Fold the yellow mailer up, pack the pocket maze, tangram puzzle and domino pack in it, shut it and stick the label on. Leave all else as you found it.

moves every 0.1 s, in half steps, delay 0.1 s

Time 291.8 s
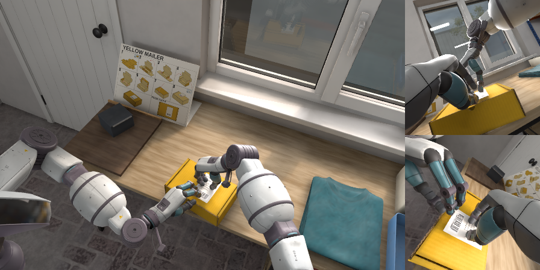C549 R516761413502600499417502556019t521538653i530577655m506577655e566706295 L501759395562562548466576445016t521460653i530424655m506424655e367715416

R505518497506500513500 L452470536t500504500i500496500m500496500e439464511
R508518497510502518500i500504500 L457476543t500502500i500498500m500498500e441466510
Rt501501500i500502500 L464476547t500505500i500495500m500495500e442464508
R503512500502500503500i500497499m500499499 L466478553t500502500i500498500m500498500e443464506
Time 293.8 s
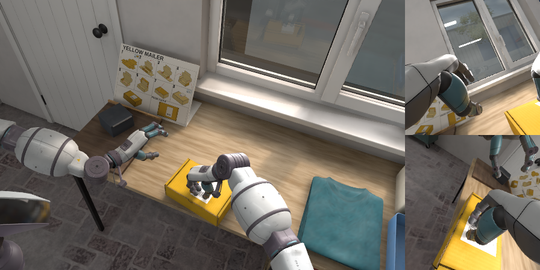C549 R509762403505600497417506556017t521538653i530576654m506577654e569704289 L468736439562562548466577445071t521487654i530396655m506396655e318685415

Lt500512500i500489500m500489500
Rm500503502 Lt500509500i500491500m500491500
R506504501t500498500i500507502m500505502
R509478499t500495500i500510502m500509502
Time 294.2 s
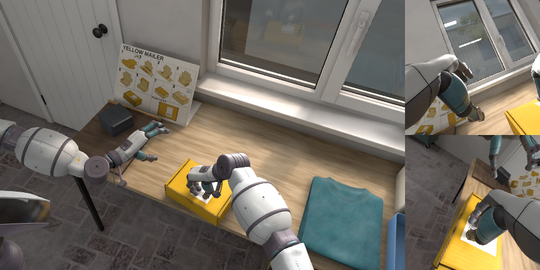C549 R509762403505600497417505556018t521538653i530576654m506577654e569704289 L468736439562562548466577445097t521501654i530383655m506383655e318686415

R515452497t500498500i500508502m500506502
R528440491t500496500i500504500m500504500
R541448481t500499500i500498499m500498499
R554458477t500496500i500500499m500501499e516470467
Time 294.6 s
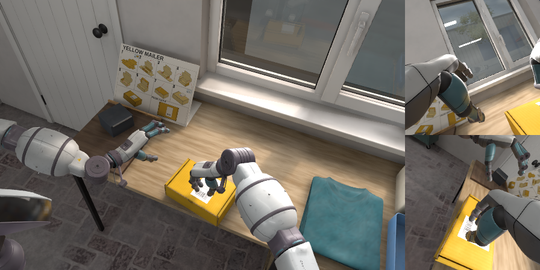C549 R513753401506600497417506556030t521535653i530585656m506584656e570701287 L468736439562562548466577445099t521502654i530382655m506382655e318686415

R563464475t500499500i500498499m500499499
R567468473t500496500i500503500m500503500
R565466474t500499500i500501500m500501500
R565466474t501495500i500504500m500504500
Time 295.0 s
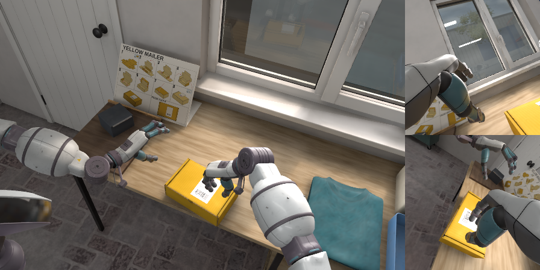C549 R526745396505600497417506556033t521532653i530585655m506585655e573696279 L468736439562562548466577445099t521502654i530382655m506382655e318686415

R565466474t501499500i500501500m500501500
R565468474t500496500i500504500m500504500
R565466474t500499500i500501500m500501500e508476470
R565468474t500496500i500504500m500504500e508474473
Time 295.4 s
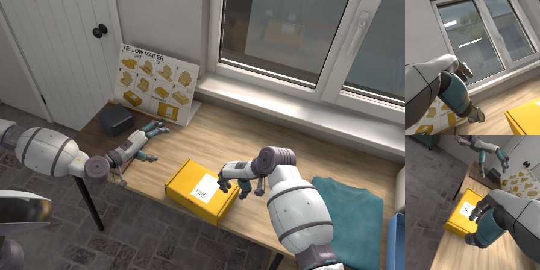C549 R539738390505600497417506556039t521529653i530588655m506588655e575692272 L468736439562562548466577445099t521502654i530382655m506382655e318686415

R556472475t500493500i500506500m500506500
R531484485t500490500i500509500m500509500
R512494496t500489500i500511500m500511500
Rt500489500i500511500m500511500
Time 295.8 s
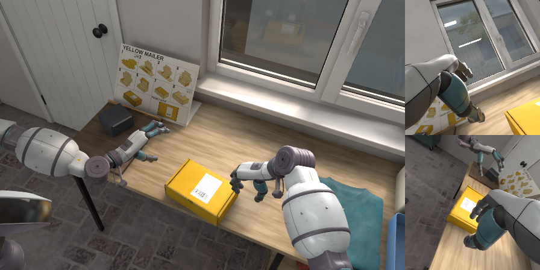C549 R548733386505600497417506556054t521521653i530596655m506596655e576688267 L468736439562562548466577445099t521502654i530382655m506382655e318686415

Rt500488500i500511500m500511500
Rt500489500i500511500m500511500
hold
R499500498
